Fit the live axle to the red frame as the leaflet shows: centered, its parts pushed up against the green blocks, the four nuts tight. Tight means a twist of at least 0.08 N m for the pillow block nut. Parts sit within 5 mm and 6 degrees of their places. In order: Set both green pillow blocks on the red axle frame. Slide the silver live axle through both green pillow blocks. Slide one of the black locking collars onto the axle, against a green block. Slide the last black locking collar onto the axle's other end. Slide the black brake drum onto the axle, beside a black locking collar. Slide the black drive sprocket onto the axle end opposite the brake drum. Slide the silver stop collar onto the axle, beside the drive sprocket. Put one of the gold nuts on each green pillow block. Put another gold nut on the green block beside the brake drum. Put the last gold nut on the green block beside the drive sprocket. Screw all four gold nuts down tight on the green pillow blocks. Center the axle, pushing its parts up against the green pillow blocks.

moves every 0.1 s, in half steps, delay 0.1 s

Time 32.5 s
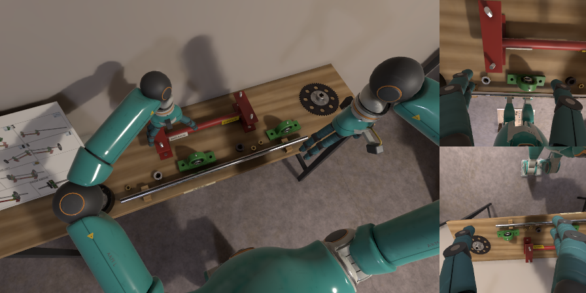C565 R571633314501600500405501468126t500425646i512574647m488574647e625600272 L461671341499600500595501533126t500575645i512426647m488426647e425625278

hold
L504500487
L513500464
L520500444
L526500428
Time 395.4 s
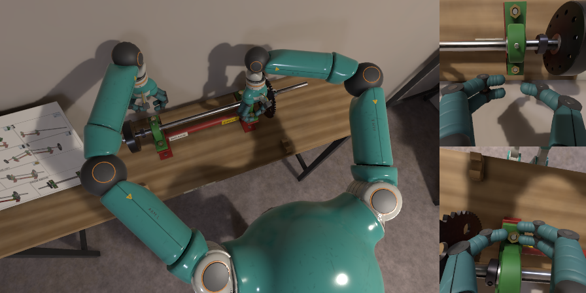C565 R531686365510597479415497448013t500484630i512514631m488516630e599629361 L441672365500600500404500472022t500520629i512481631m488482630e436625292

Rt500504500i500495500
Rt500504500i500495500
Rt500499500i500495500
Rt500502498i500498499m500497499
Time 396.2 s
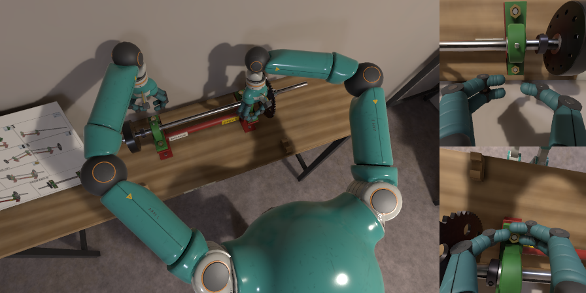C565 R532686365510597479414497448003t500489629i512500625m488517630e599629361 L441672366500600500404500472022t500520629i512481631m488482630e436625292

R497500499499526498500i500494498m500482491
R496500500499532498500
R495500498500534500500t500518487i500494497m500481490
R495500498500536500500
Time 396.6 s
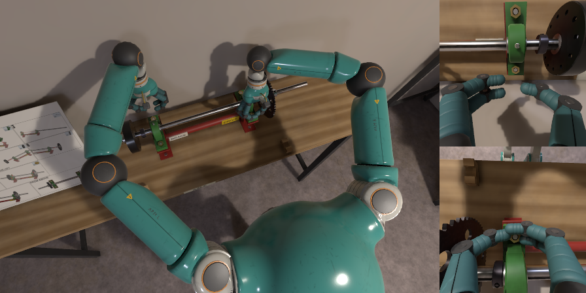C565 R531686365507597477407498462001t500489629i512498625m488517630e601629361 L441672365500600500404500472022t500520629i512481631m488482630e436625292

R495500498500536500500
R496500500500534500500
R496500500500534500500
R493500499498536501500t500518487i500494496m500480490e509488495
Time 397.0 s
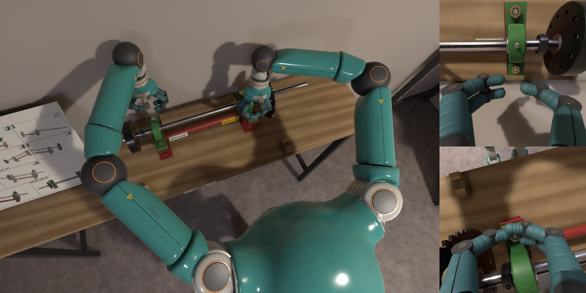C565 R531686365501597477401498486001t500490629i512497626m488517631e604628361 L441672365500600500404500472022t500520629i512481631m488482630e436625292

R493500499498534501500e504468487
R494500501500522500500
Rt500515490i500496497m500484492
Rt500505497i500499499m500494498
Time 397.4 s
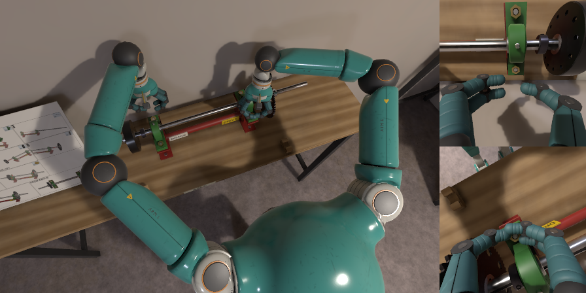C565 R531686365496597477400498508000t500489630i512497626m488517631e605624359 L441672365500600500404500472022t500520629i512481631m488482630e436625292

Rt500499500i500501500m500501500
Rt500498500i500502500m500502500
Rt500497500i500504500m500504500
Rt500496499i500505500m500505500
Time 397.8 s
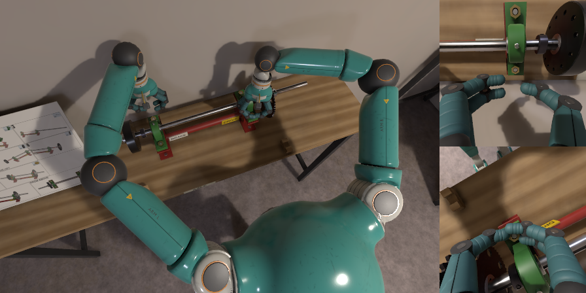C565 R530685365496597477400497508004t500487630i512498626m488517631e605624359 L441672365500600500404500472022t500520629i512481631m488482630e436625292

Rt500491500i500517502m500510499
Ri500517503m500510499
Rt500496500i500515504m500509499
Rm500501500
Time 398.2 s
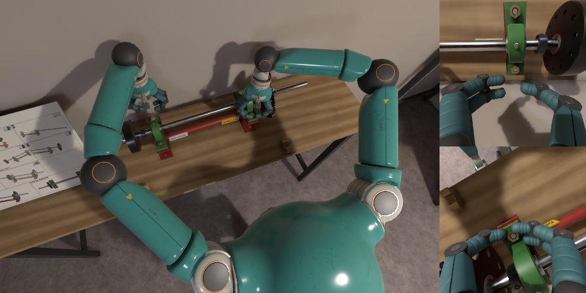C565 R530686365496597477400497508021t500480630i512510627m488525630e605624359 L441672365500600500404500472022t500520629i512481631m488482630e436625292

Rm500495501
Rt500501500i500502501m500491501
R500496500m500492500
R500482500m500493500
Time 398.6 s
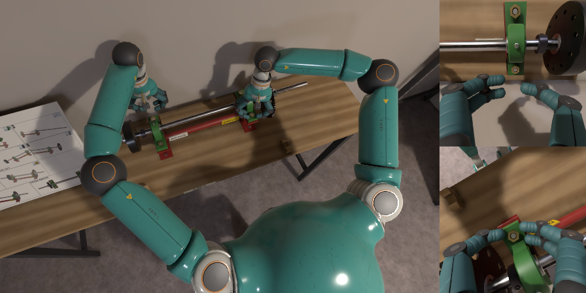C565 R530686365496597477400497509025t500479630i512518630m488524631e605624359 L441672365500600500404500472022t500520629i512481631m488482630e436625292

R500464500
R493448499m500498500
R488444499
R487448500m500501500
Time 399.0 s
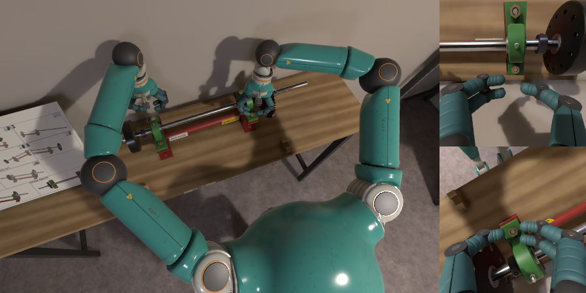C565 R530679365496597477400497509021t500480630i512519630m488518631e605621358 L441672366500600500404500472022t500520629i512481631m488482630e436625292

R489460501
R493478499
R497492499
hold
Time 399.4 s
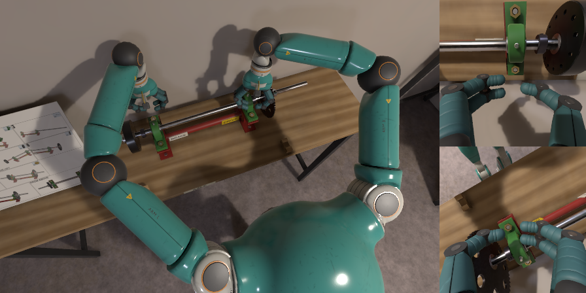C565 R527670365496597477400498509022t500480630i512519630m488519631e602618356 L441672365500600500404500472022t500520629i512481631m488482630e436625292

hold
hold
R516482510502480504500t500492500i500508500m500508500 L485490485500524500500t500509501i500492500m500491500
R533462521506460508500t500485502i500515503m500515502 L471480470500548500500t500515503i500485503m500484503
R551454532510448511500 L461472460500560500500
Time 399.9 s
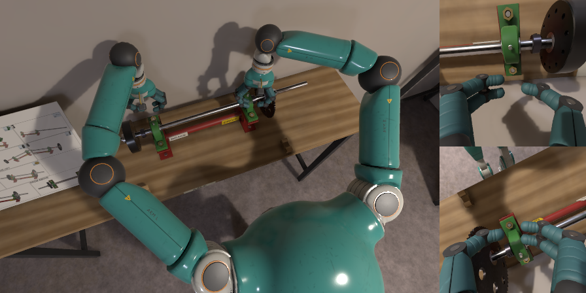C565 R531666367496598478400495494034t500474630i512525631m488525631e604618356 L438670363500600500401500489035t500527630i512475631m488475631e434624289

R562460540511440512500t500491502 L460472458500564500500m500491502
R565474543510436511500m500504501 L458472459500566500500
R565486543512434510500e541504497 L459476460501568502500e480494465
R565494543512434510500 L463480463501568502500e483494464
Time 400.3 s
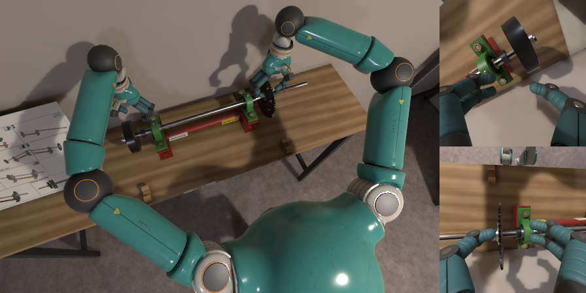C565 R542660375497598483411489456051t500465632i512533633m488533633e611619356 L430665355500600500405500531052t500535632i512466633m488466633e430624283

R571500544511432508500 L465484464500568500500
R574508547512432505500 L467488467498568501500
R576514551512432505500 L468494469498568501500
R576516551512432505500 L466502466500564500500
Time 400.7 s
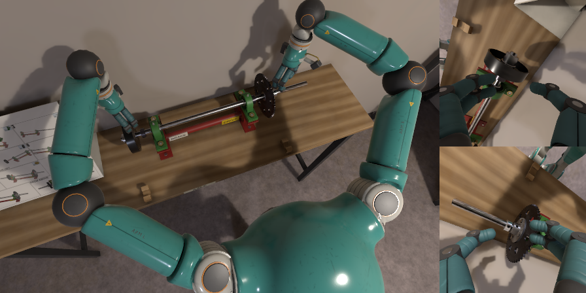C565 R559661387498599490449490414052t500465632i512533633m488534633e623623356 L422662346500600500436500577052t500535632i512466633m488466633e426625275

R578516550511432503500 L463510463500560500500
R578516550511430503500 L467520467501556502500
R579516551510432502500 L476528476501548502500
R576514551510434502500 L487520489500528500500
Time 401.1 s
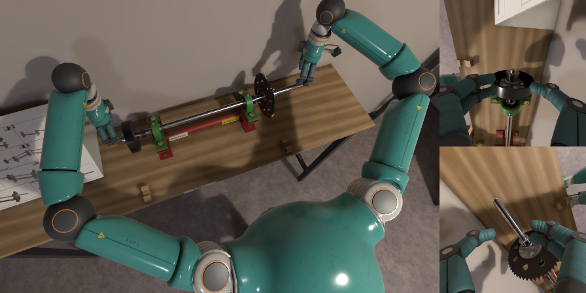C565 R574664396499600495491495401052t500465632i512533633m488534633e630627355 L416665340500600500469500595052t500535632i512466633m488466633e423627269

R570514547509438500500 L495508496
R555510537509450500500e522502491 L500500500500502500500
R537506523506466499500e514500493
R517502511
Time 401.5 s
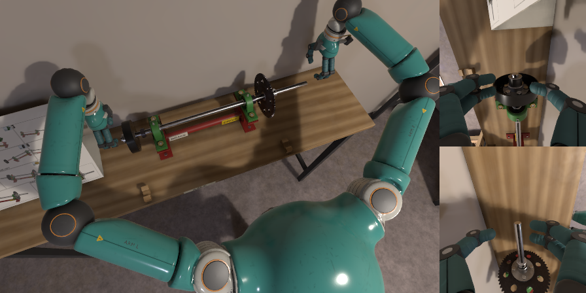C565 R587666405499600499531500405052t500465632i512533633m488534633e636630353 L415666339500600500477500597052t500535632i512466633m488466633e421628267

hold
R500500500500498500500
R499500498
hold
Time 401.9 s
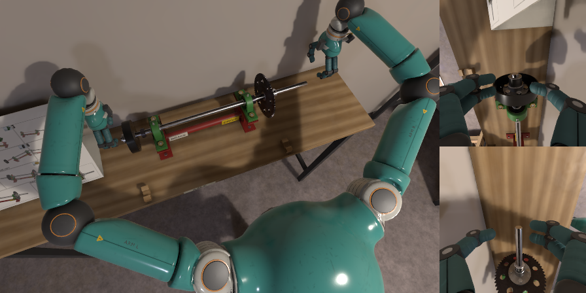C565 R588667406500600500536500407052t500465632i512533633m488534633e637630353 L415666339500600500477500597052t500535632i512466633m488466633e421628268

hold
hold
R499508503 L502526504
R499518507 L504552507e495508496
R498528510 L504562507
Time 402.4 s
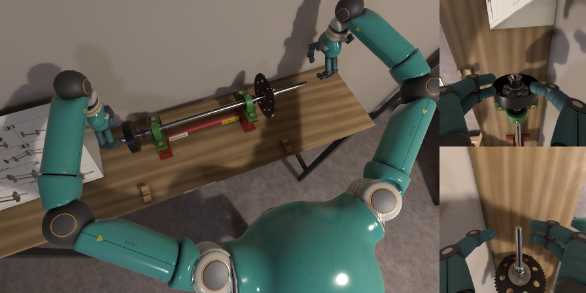C565 R588668407500600500536500407052t500465632i512533633m488534633e637630353 L415670340500600500477500597052t500535632i512466633m488466633e421629267

R497532511 L505556506
R498536513 L509544504
R498536514 L513528504
R498536513 L520514508
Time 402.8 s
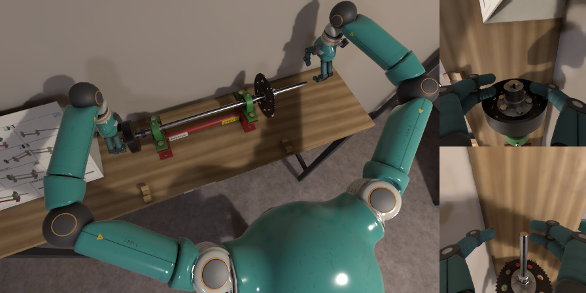C565 R588676409500600500536500407052t500465632i512533633m488534633e637633354 L417681341500600500477500597052t500535632i512466633m488466633e420632267

R497530511 L523504509
R495524507 L525500509
R493518504 L529500512
R490512498 L532498513
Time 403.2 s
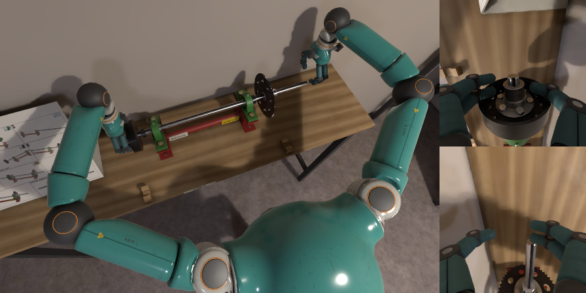C565 R586681411500600500536500407052t500465632i512533633m488534633e636635356 L422682343500600500476500597052t500535632i512466633m488466633e420632268

R487508496 L531498511
R475504491 L531498511
R464502487 L528500510t500500499
R450500483 L520500508
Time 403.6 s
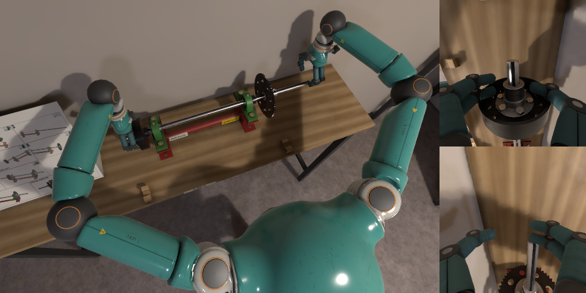C565 R584682410500600500536500407052t500465632i512533633m488533633e635635356 L427682345500600500476500597052t500535632i512466633m488466633e421632270

R445500481
R442500480
R447500480m500501501 Lt500500501
R455500483
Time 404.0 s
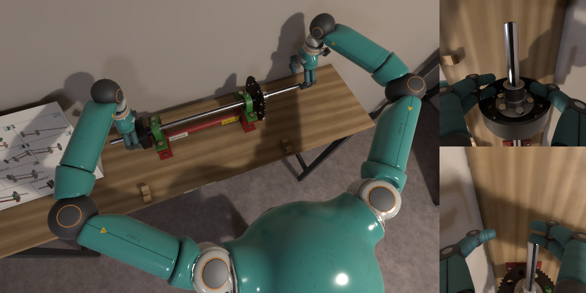C565 R575683407500600500536500407052t500465632i512533633m488534633e631635358 L428682345500600500476500597052t500535631i512466633m488466633e421631271

R461498486e483488502
R467498488e484492504
R469500489e488494502 Lt500501500m500500501
R477500491e488498504
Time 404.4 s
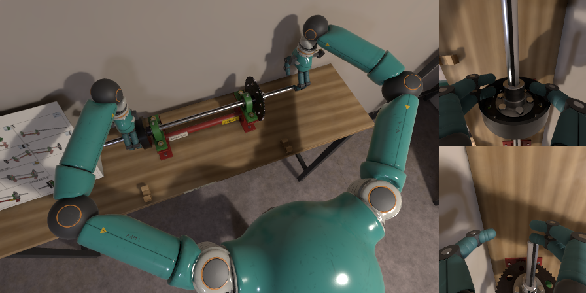C565 R570682405500600500537500407052t500465632i512533633m488534633e628634358 L428682345500600500476500597052t500535632i512466633m488466633e421631271

hold
R487500496m500502501
hold
Lt500499500
R494498497 L498496501m500501500
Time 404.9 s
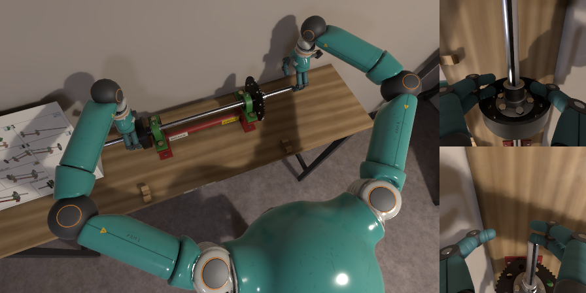C565 R569682404500600500537500407052t500465632i512533633m488534633e627634359 L428682345500600500476500597053t500536632i512466633m488466634e421631271

R506486499 L480484492m500501499
R521470501 L459466481
R526444493 L440448472m500500499
R520428483m500499500 L436440473
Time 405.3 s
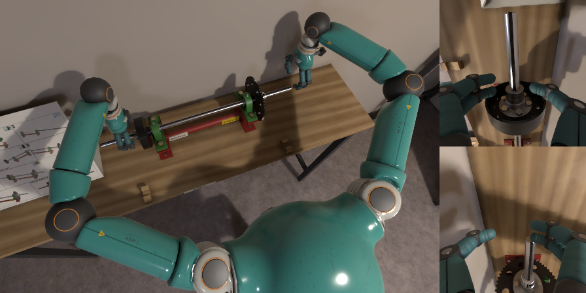C565 R571678404500600500536500407052t500465632i512533633m488535634e629633358 L422677342500600500477500597051t500535632i512466633m488467633e421631269

R515434481 L445448477
R509454486m500499499 L461462482
R503478494 L479480491t500501500
hold
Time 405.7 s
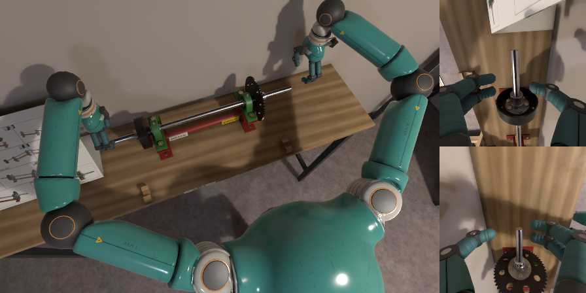C565 R574666401500600500536500407052t500465632i512533633m488534634e631629355 L412667338500600500477500597051t500535632i512466633m488466633e421629267

R500500500
hold
hold
R487506493500496500500t500508497i500492497m500491497
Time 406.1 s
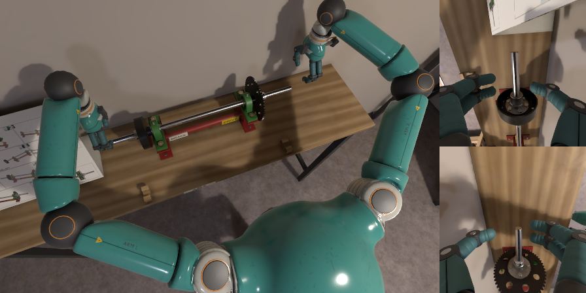C565 R574666401500600500535500407052t500465632i512533633m488534633e631628355 L412667338500600500477500597052t500535632i512466633m488466633e421629266

R473512487500490500500t500512497i500489497m500488497
R459518481500484500500i500489498m500489498
R449522475500480500500i500494499
R442524472500476500500t500506500i500495500m500495500
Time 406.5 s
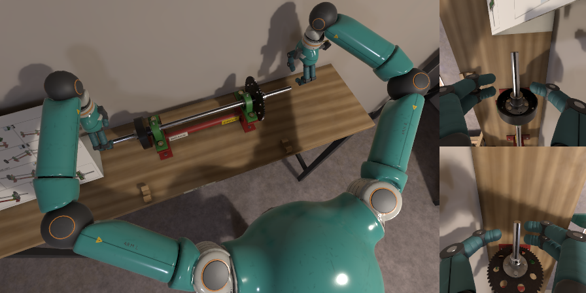C565 R568669398500600500543500410031t500475629i512523631m488523630e629629356 L412667338500600500477500597052t500535632i512466633m488466633e421629266

R440524471500476500500t500504500i500495500m500495500e471498509
R445524472500478500500t500502500i500496500
R453520475500482500500t500502500m500498500
R466516482498486501500t500501499i500497499m500497499
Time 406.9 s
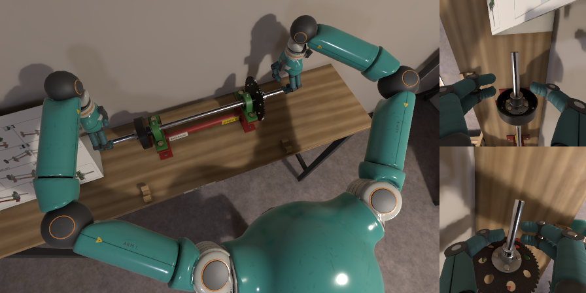C565 R556674392500600500558500419022t500479629i512519631m488518630e623629358 L412667338500600500477500597052t500535632i512466633m488466633e421629267

R477512490498490501500t500501500i500499500m500500501
R487524496t500502499i500498499m500498499
R495536498t500500501i500501500m500501500
R495536498
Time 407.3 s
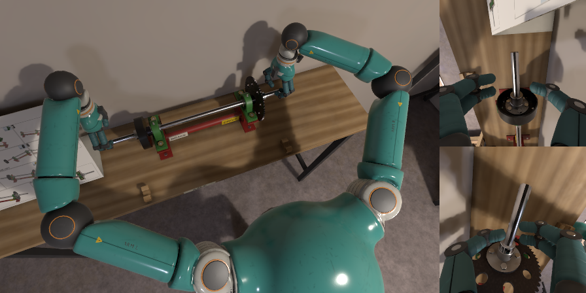C565 R551678389500600500563499422019t500481629i512517630m488517630e619631360 L412667338500600500477500597052t500535632i512466633m488466633e421629267

R488526495
R481522494
R479510495i500499501
R479500495i500498500
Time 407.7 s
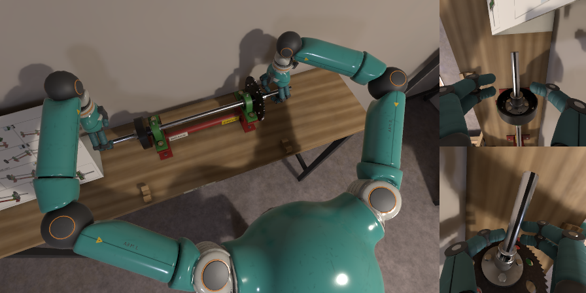C565 R548683388500600499563499422021t500481630i512520631m488518630e618633361 L412667338500600500477500597052t500535632i512466633m488466633e421629266

R481498494
R481498494i500496499
R484500495
R489500497
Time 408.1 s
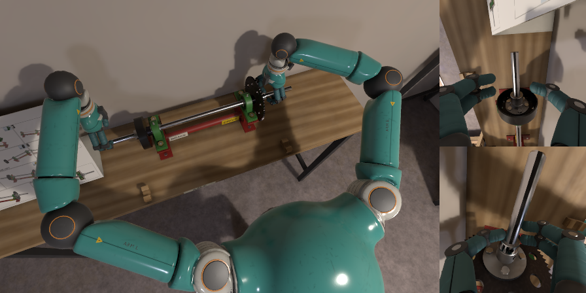C565 R545683387500600500562499422021t500481630i512520632m488518630e615633361 L412667338500600500477500597052t500535632i512466633m488466633e421629267

Ri500495498
Rt500500499
hold
R497498499t500495500i500499498m500505501
R512490505500504500500t500485501i500509498m500513500
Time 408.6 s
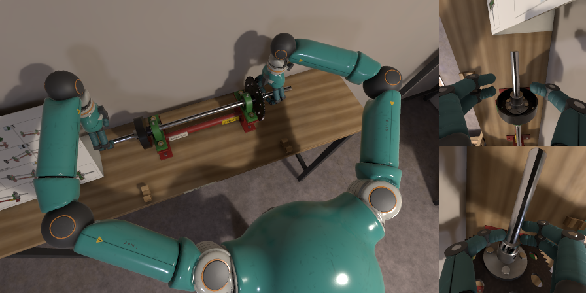C565 R544683387500600500562499421022t500481629i512520632m488518630e615633362 L412667338500600500477500597052t500535632i512466633m488466633e421629267

R532480515500510500500t500480503i500514501m500515503
R557470527500516500500t500485502i500515502
R571462533500518500500t500495501i500508502
R577456534500522500500t500501501i500503502e543482482
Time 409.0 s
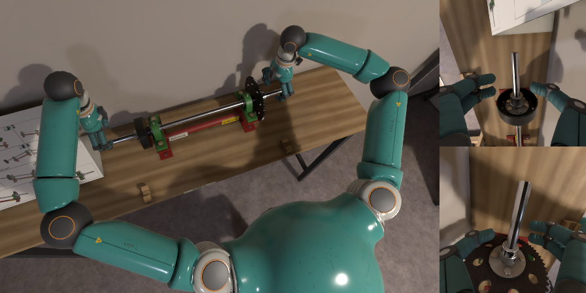C565 R553678391500600500555500416053t500462632i512533632m488532633e619632360 L411667338500600500477500597052t500535632i512466633m488466633e421629266

R574456534500522500500i500500501
R569458534500520500500
R563464530501518497500t500501500
R548472522501514497500
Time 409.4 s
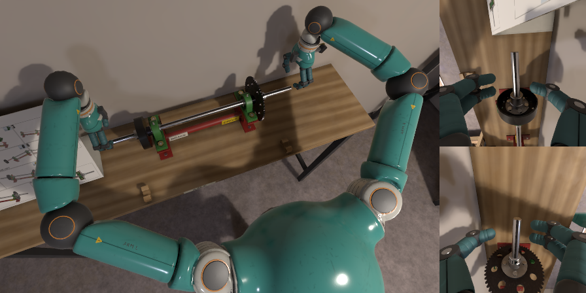C565 R568669398499600500541500409052t500464633i512534633m488534633e628629357 L412667338500600500477500597052t500535632i512466633m488466633e421629266

R532482515500510500500
R517492507500506500500
R505498502
hold
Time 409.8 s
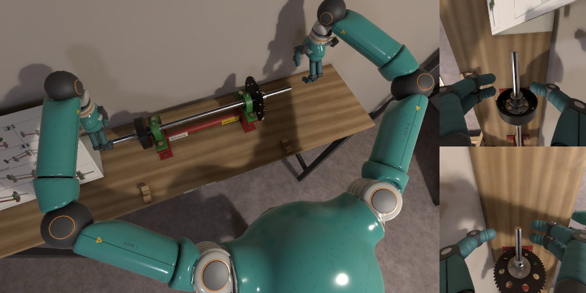C565 R574666401500600500535500406052t500465632i512534633m488534633e631628355 L412667338500600500477500597052t500535632i512466633m488466633e421629266

hold
hold
R486506494500494500500t500508497i500491497m500492497
R473512487500490500500t500512497i500488497m500488497
R459518481500484500500i500489498
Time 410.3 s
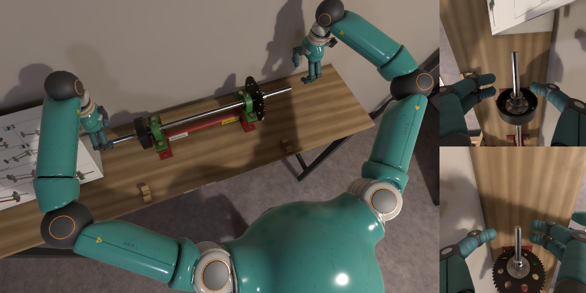C565 R572667400500600500538500407045t500468631i512531632m488530632e630629356 L412667338500600500477500597052t500535632i512466633m488466633e421629266

R449520475500480500500t500507499i500494499m500494499
R442524472500478500500t500506500i500495500m500495500
R440526471500476500500t500499500i500499500m500499500e471498509
R445524472500478500500t500503498i500497498m500497498
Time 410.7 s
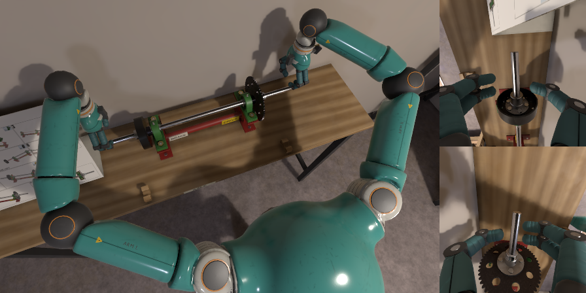C565 R560672394500600500553500415025t500479630i512521631m488521631e624629358 L412667338500600500477500597052t500535632i512466633m488466633e421629266

R451520476500482500500t500500499i500497500m500497500
R464516483500486500500t500503499i500496499m500497499
R477514490499490503500t500509496i500491497m500492497
R488522495t500501500i500499500m500499500
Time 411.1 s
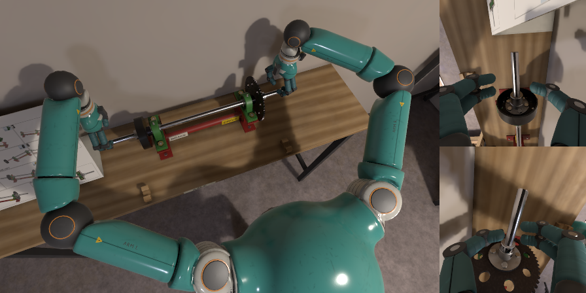C565 R552675390501600500561500421021t500480628i512518630m488518630e620630359 L412667338500600500477500597052t500535632i512466633m488466633e421629266

R496534497500498500500t500506498i500495498m500495498
R495536498t500497503i500504502m500503502
R489528497i500503502m500503502
R484522495
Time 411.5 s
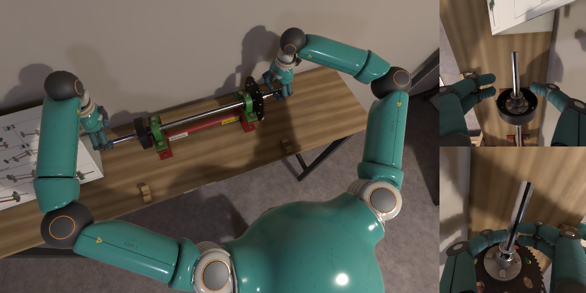C565 R550681389500600500563500422014t500484628i512514626m488515629e620632360 L412667338500600500477500597052t500535632i512466633m488466633e421629267

R478518493t500498501i500506507
R478516496i500506508
R478514498i500504507
R482500496i500501503
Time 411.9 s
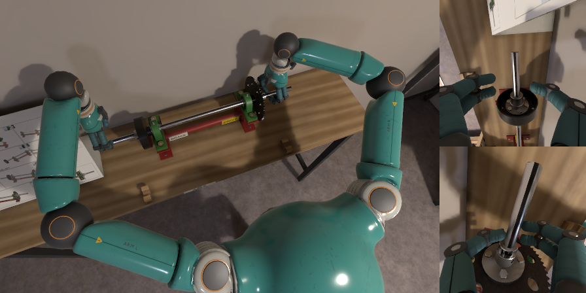C565 R546683388501600500563500422022t500481630i512521632m488518631e617633361 L412667338500600500477500597052t500535632i512466633m488466633e421629266

R486496494i500499501
R491498496i500497499
Ri500497498
Ri500496497
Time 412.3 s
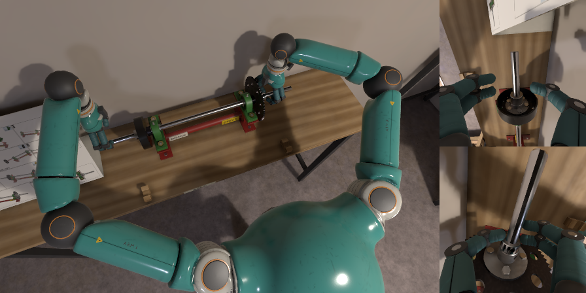C565 R544683387500600500562500422022t500481629i512522634m488518631e615633362 L412667338500600500477500597052t500535632i512466633m488466633e421629267

Ri500496497
Ri500495497
Ri500495497
R499496498500500500500t500495500i500500497m500505500
R514490506500504500500t500485501i500509497m500515500
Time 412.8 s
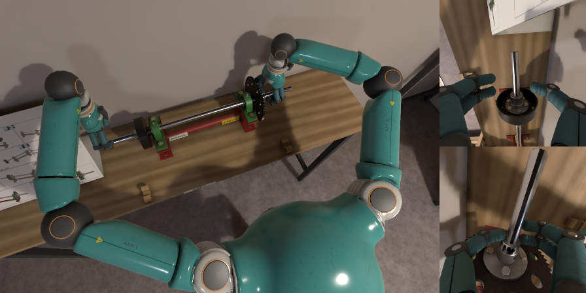C565 R544683387500600500562500422022t500480630i512521632m488518631e615633362 L412667338500600500477500597052t500535632i512466633m488466633e421629266

R533480516500510500500t500480503i500515500m500516503
R554468526500516500500t500486502i500514501m500512502
R569460532500520500500t500495502i500508503m500505502
R574456534500522500500t500501501i500502502
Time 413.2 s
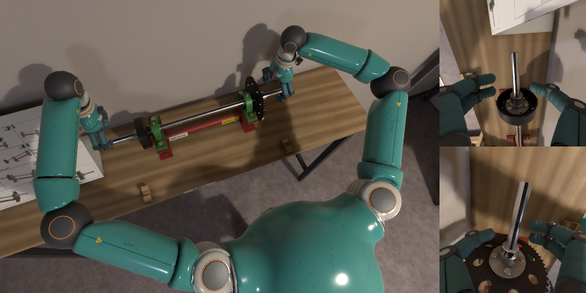C565 R555677392500600500553500415055t500462632i512535632m488534633e622631359 L412667338500600500477500597052t500535632i512466633m488466633e421629266

R574456534500522500500t500503500e538484482
R569460532499520498500e528486485
R562464528499518498500e522486486
R547472521500514500500e518494491
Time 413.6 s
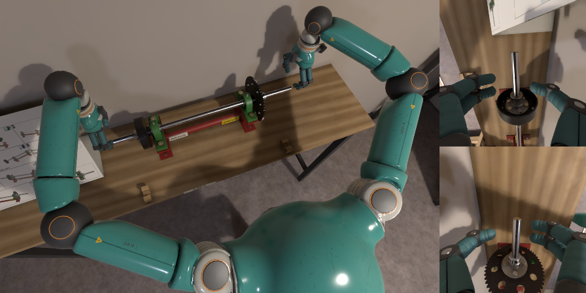C565 R568669398500600500541500409052t500465632i512535633m488534633e628629357 L412667338500600500477500597052t500535632i512466633m488466633e421629266

R532480515500510500500e511496494
R515492508
R504498503502502499500
hold
